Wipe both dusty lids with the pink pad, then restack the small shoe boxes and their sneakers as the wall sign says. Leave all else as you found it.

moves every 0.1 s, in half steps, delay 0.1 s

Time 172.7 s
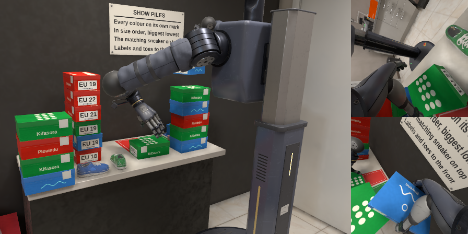C514 R519519638505600497411506545096t516484621i521608622m504605625r488605622l472602603e616493639 L473598574528591531441491580096t515525616i521381616m504381618r488380614l472386595e446534506

R522528585502466502500
R524554575500464502500
R523576559500464500500
R513592540502464500500e512544497
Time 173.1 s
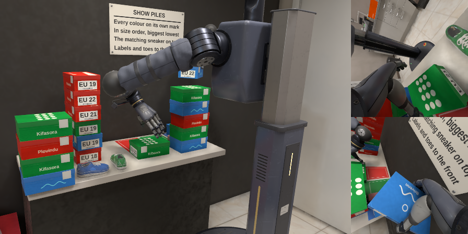C514 R524531655505600498402505519096t515484621i521607622m504605625r488605622l472602603e621501638 L473598574528591531441491580096t515525616i521381616m504381618r488380614l472386595e446534506

R501600524502462500500e498540498
R492602510500462500500
R486600501500464500500
R483600496502464502500t495512502i500493502r500495501l500498501
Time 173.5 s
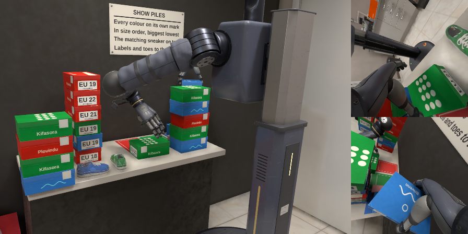C514 R523554659506600500401506491096t515484621i521607622m504605625r488605622l472603603e619512638 L473598574528591531441491580096t515525616i521381616m504381618r488380614l472386595e446534506

R480600492502462502500
R477600489500462500500
R475600487500462500500e448542489
R475600487502464500500
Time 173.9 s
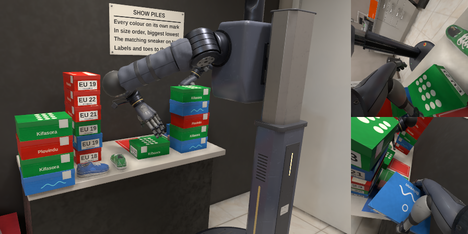C514 R517580656505600502409505459096t515484621i521607622m504605625r488605622l472603603e609523636 L473598574528591531441491580096t515525616i521381616m504381618r488380614l472386595e446534506

R477594487502468500500
R483576487500476502500
R488554492500484502500
R495526497
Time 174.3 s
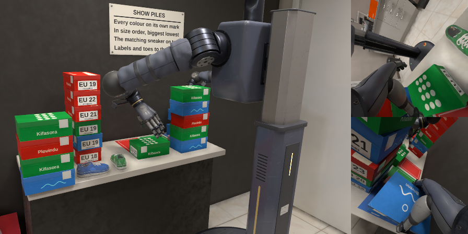C514 R514595654504600502417505445096t515484621i521607622m504605625r488605622l472603603e598531632 L473598574528591531441491580096t515525616i521381616m504381618r488380614l472386595e446534506

R500506498
hold
hold
hold
hold
